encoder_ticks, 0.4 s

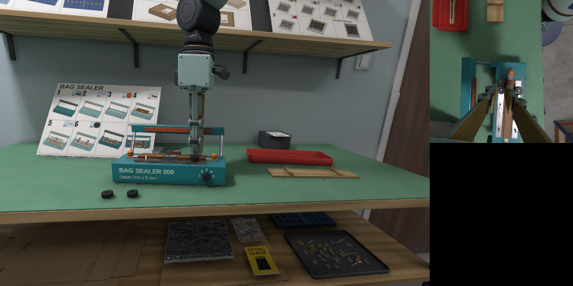R joints 44 30 115 0 35 148, 513 -470 94, 0 0 -100, 21 98 0, 22. Torso joints 25. Base. Camera 540 101 237, -14 -96 -23, -99 13 4
2550,2393,3352,2046,2447,3730,22,25,0,0,2048

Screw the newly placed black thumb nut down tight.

2550,2393,3352,2046,2446,3733,38,25,0,0,2048
